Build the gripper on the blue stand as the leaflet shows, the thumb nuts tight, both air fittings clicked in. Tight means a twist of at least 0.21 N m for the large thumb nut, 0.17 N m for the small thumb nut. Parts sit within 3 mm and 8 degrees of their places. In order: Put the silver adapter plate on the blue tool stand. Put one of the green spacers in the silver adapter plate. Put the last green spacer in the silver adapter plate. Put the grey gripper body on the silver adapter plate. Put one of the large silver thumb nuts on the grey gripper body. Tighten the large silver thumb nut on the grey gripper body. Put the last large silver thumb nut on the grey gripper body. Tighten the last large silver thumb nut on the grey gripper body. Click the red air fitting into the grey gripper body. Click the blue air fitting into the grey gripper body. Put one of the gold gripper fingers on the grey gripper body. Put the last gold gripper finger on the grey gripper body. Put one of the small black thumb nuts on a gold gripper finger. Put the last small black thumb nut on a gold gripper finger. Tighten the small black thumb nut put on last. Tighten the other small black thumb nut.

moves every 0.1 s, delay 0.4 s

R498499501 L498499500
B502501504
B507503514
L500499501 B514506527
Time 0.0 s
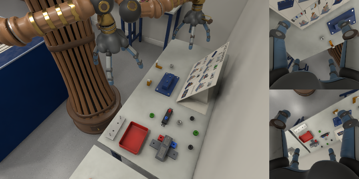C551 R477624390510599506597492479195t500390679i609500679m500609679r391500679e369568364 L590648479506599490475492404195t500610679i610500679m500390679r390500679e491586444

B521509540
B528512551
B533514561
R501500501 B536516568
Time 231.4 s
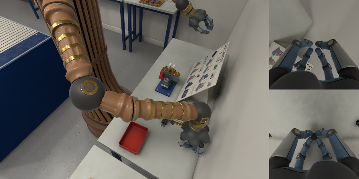C551 R569695324515598491596487526019t500480679i520500679m500519678r481499678e458593324 L631653514579561491533470590019t500519679i520500679m500481679r481500679e539588615

R489461548t500509495e506485498
R489462548e509485499
R489462549
R489463550
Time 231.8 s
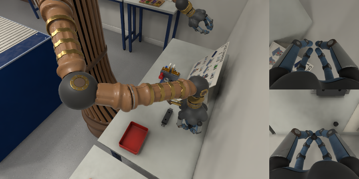C551 R565678343516598490596487526019t500481678i519500678m500519678r481500678e456585321 L631653514579561491533470590019t500519679i520500679m500481679r481500679e539588615

R489465552
R488470554e522490507
R487475556e526492510
R487481558e531494514
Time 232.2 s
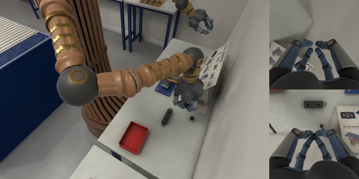C551 R561661364516598491596487526019t500481678i519500678m500519678r481500678e459579320 L631653514579561491533470590019t500519679i520500679m500481679r481500679e539588615

R487487560
R487492561
R486496561
R486499561e538507528
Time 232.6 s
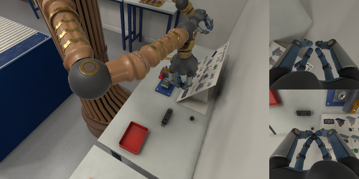C551 R556650388516598491596487526019t500481678i519500678m500519678r481500678e469576324 L631653514579561491533470590019t500519679i520500679m500481679r481500679e539588615

R486502560e538507531
R486507559e537511535
R487516552e530517533
R490528539e520521528
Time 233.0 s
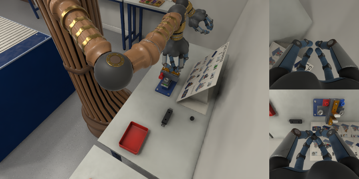C551 R552648412515598491596487526019t500481678i519500678m500519678r481500678e480578330 L631653514579561491533470590019t500519679i520500679m500481679r481500679e539588615

R493535523e509522519
R496535509e500520509
R498530501e496516503
R498522499
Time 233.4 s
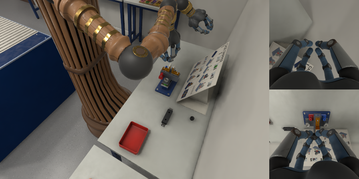C551 R547653436515598491596488526019t500481678i519500678m500519678r481500678e496582344 L631653514579561491533471590019t500519679i520500679m500481679r481500679e539588615

R498513500
hold
Ri486498493m501487493
hold
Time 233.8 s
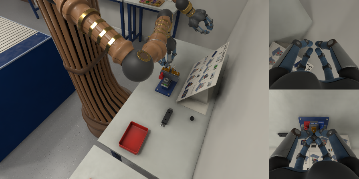C551 R546669440515598491596488526019t500481678i519500678m500519678r481500678e497592350 L631653514579561491533470590019t500519679i520500679m500481679r481500679e539588615

hold
R499500498502500503500
R500500498503500506500
R500500498504500508500
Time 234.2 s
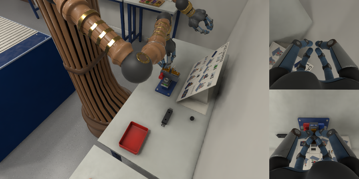C551 R546670440515598491596488526019t500481678i520500678m500519678r481500678e497593350 L631653514579561491533470590019t500519679i520500679m500481679r481500679e539588615

R500500498504500507500
R500500499502500504500
hold
R498499500
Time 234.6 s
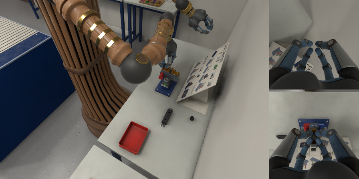C551 R546670440508600495596494526019t500480678i520500678m501519678r481500678e496593350 L631653514579561491533470590019t500519679i520500679m500481679r481500679e539588615

hold
hold
Ri486499492r512500494
R498500499
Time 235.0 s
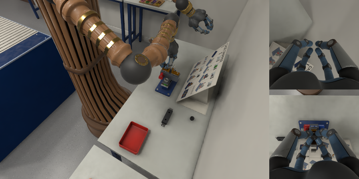C551 R547671440504600497597497526019t500480678i520500678m501519678r481500678e496594350 L631653514579561491533470590019t500519679i520500679m500481679r481500679e539588615

hold
R498501500
R499502500
R499503499
R498504499
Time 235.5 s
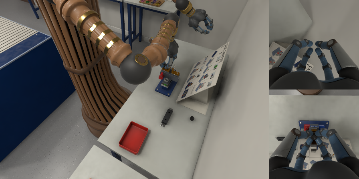C551 R547671440504600497597497526019t500480678i519500678m501519678r481500678e496594349 L631653514579561491533470590019t500519679i520500679m500481679r481500679e539588615

hold
R499501499
hold
Rm500489494
